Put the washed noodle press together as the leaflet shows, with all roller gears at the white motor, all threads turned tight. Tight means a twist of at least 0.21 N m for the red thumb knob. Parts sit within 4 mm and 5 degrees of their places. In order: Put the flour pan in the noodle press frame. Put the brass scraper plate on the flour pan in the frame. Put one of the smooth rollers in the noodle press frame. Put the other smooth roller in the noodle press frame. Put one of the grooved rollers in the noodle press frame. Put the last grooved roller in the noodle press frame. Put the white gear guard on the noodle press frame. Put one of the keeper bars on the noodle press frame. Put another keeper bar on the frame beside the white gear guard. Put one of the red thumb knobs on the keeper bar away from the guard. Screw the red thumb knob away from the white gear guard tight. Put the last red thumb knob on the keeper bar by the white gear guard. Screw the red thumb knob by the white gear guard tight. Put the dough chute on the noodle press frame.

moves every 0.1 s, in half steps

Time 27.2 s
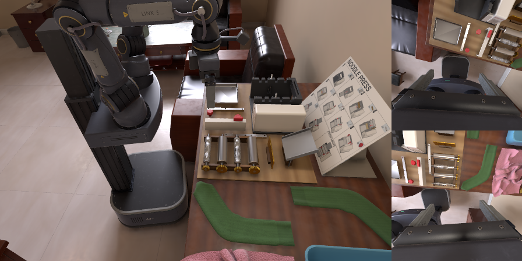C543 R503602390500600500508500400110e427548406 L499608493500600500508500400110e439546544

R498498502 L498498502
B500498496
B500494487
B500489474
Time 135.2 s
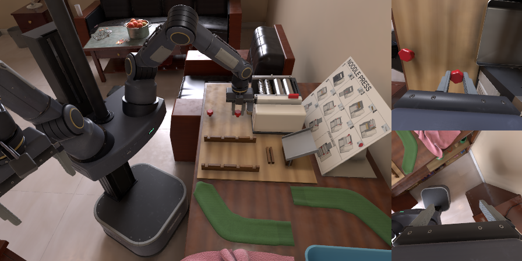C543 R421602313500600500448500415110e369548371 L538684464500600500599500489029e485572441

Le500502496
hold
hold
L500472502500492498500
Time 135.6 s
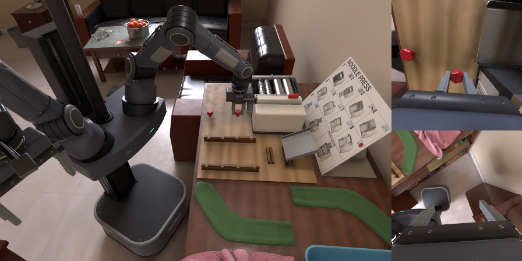C543 R422602313500600500448500415110e369548371 L538684464500600500599500489029e485573440

L500442502500484498500
L498412500500472500500
L500394502500460502500
L511390511500454502500e463478495
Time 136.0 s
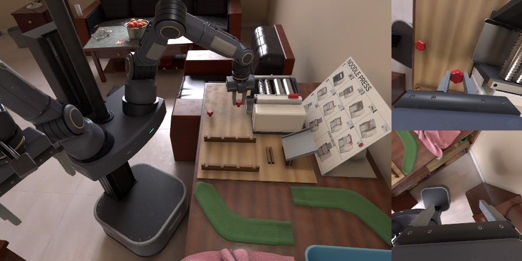C543 R421602313500600500448500415110e369548371 L539667464500600500600500509029e477566440

L524398524500450500500e484490499
L544422540500450500500e519506508
L561442557500448500500e548520518
L574470568498446500500e573536528
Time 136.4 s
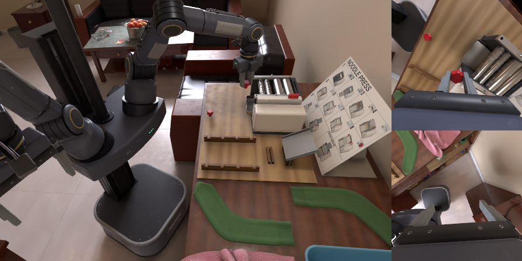C543 R421602313500600500448500415110e369548371 L548649472500600500589500546029e479566442

L583488575498442500500
L589496580500442500500
L587498579500446498500
L587500579500450498500
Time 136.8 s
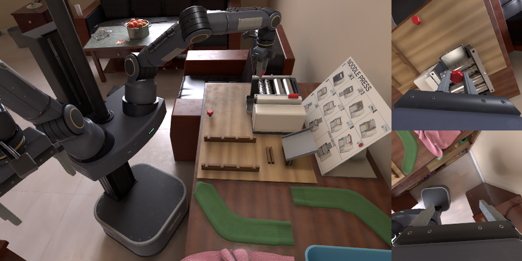C543 R422602313500600500448500415110e369548371 L567647488499600500562500579029e498578453

L583500573500456498500
L563504557500468498500
L542510538500478498500
L522520518500486498500
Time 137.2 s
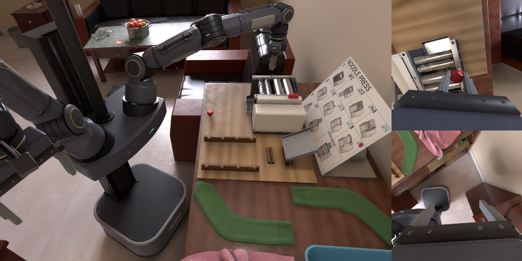C543 R422601313500600500448500415110e368548371 L581648501499600500539500592029e510589468

L505526506
L498520500500498498500e505514490
L498510500e503510492
L498502500
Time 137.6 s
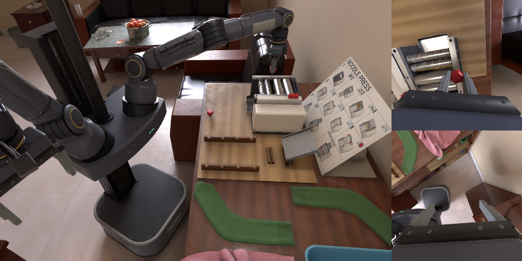C543 R422601313500600500448500415110e368548371 L582653501500600500536500593029e511592467

L498500500
hold
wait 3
L496498498
hold
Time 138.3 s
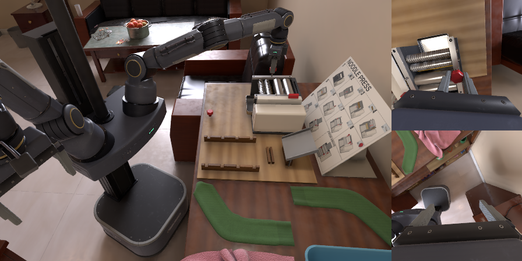C543 R422601313500600500448500415110e369548371 L582653501500600500536500593029e511592467

hold
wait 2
L500500500
L500502500
L498506500
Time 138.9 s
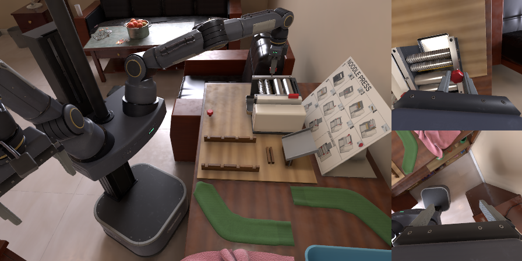C543 R422601313500600500448500415110e369548371 L582653501500600500536500593029e511592467

L498510500
L498510500
L498510500
L498510500
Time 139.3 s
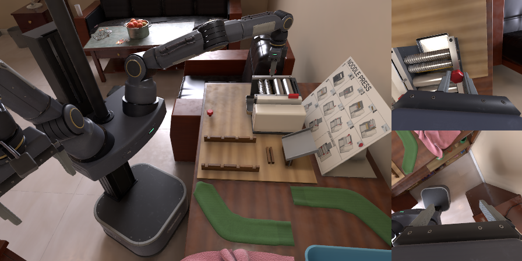C543 R422601313500600500448500415110e369548371 L582656501500600500536500593029e512593466

L498506500
hold
hold
L498498500
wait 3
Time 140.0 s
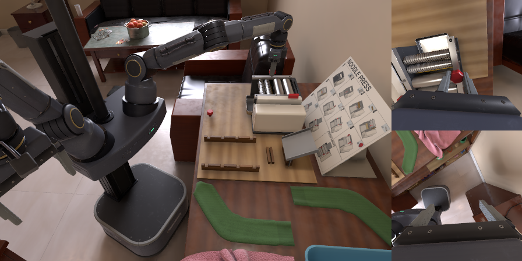C543 R422601313500600500448500415110e369548371 L582656501500600500536500593029e512593466

L498500500500518500504
L500502500500542500500
L500502500500572500500
L500502500500596500500
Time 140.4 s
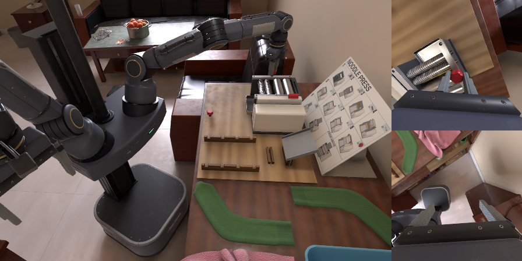C543 R421601313500600500448500415110e369548371 L582656501500600500570500571029e511592467

L500502500500604500500e498496504
L500502500500606500500
L500502500500610500500
L500502500500608498500
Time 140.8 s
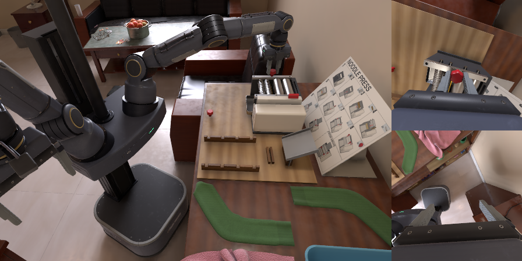C543 R422602313500600500448500415110e369548371 L582656501500600500600500499029e511590469

L500502500500608498500
L500502500500608500500e499496508
L500502500500608500500
L500502500500610498500
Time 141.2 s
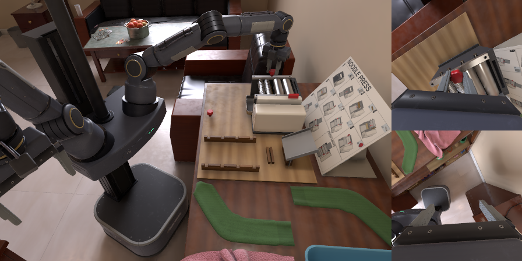C543 R422602313500600500448500415110e369548371 L582656501500600500568500427029e510588471

L500502500500608500500
L500502500500606500500
L500502500498610500500e499498512
L500502500498608500500
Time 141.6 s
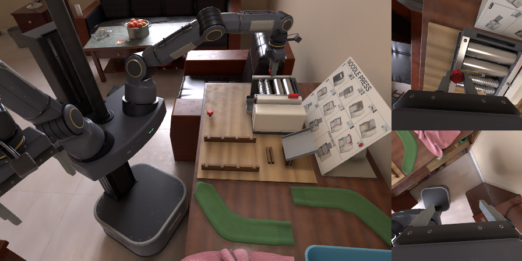C543 R422602313500600500448500415110e369548371 L582657501500600500505500400029e509586474

L500502500500608498500
L500502500500606498500
L500502500498610500500
L500502500500608500500e499498512
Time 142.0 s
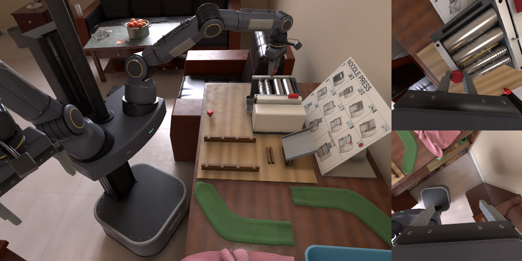C543 R422601313500600500448500415110e369548371 L582657501500600500424500434029e508584478

L500502500500606500500
L500502500500610500500
L500502500498608500500
L500502500498606500500
